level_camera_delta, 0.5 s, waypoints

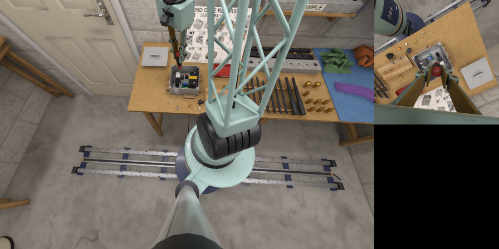R -42 508 571, 0 100 0, -78 0 63, 28. Base. Head -45 69. Camera 1557, 0 93 36, 100 0 0

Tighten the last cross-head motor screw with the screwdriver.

R500500500500408500472 B500500500
